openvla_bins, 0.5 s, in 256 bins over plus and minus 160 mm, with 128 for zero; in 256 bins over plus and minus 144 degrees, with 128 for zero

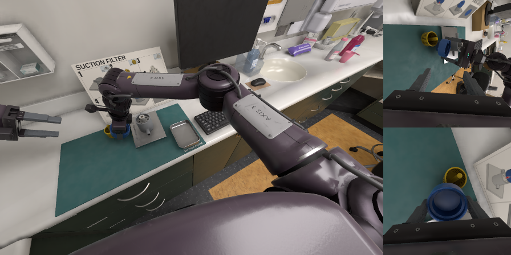R -331 7 593, -41 47 78, -21 -88 42, 80. L -458 0 427, 69 12 72, 64 -57 -52, 72. Base. Camera 548, 0 -61 -79

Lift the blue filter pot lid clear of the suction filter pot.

133 91 70 121 113 134 162 205 118 102 132 132 123 166 128 128 128
